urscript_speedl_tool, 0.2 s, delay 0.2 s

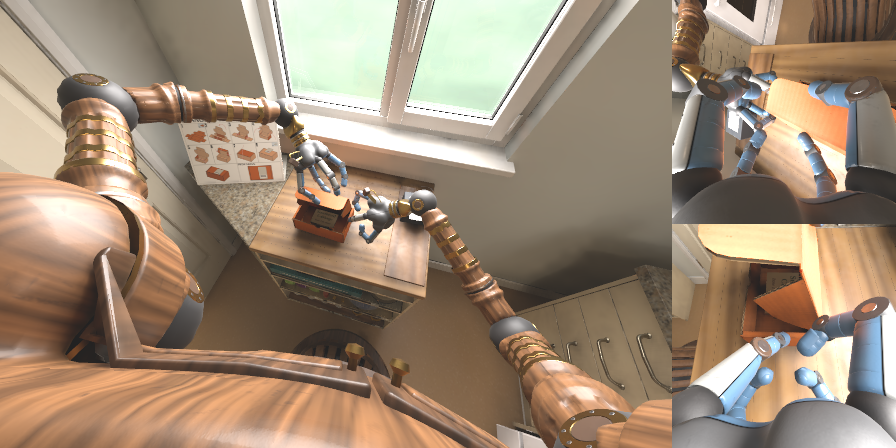R 64 729 493, -71 66 24, 67 53 52, 16, tips 0 -1 179, 34 0 132, 0 35 132, -35 0 132. L -20 597 525, 49 70 -52, -79 11 -60, 94, tips 0 59 179, 55 0 179, 0 -55 179, -56 -9 179. Base. Camera 815, 0 84 54, 100 0 0

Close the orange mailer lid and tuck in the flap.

speedl(in_tool([0.000, 0.000, 0.000, 0.00, 0.00, 0.00]), a=5) # right
rq_move(237) # right
set_thumb([0.000, 0.000, 0.000]) # right
set_index([0.000, 0.000, 0.000]) # right
set_middle([0.000, 0.000, 0.000]) # right
set_ring([0.000, 0.000, 0.000]) # right
speedl(in_tool([-0.015, -0.091, -0.058, -0.31, 0.35, -0.37]), a=5) # left
rq_move(138) # left
set_thumb([0.000, 0.000, 0.000]) # left
set_index([-0.025, 0.000, -0.005]) # left
set_middle([0.000, 0.024, -0.006]) # left
set_ring([0.021, 0.009, -0.002]) # left
set_base([0.000, 0.000, 0.00])
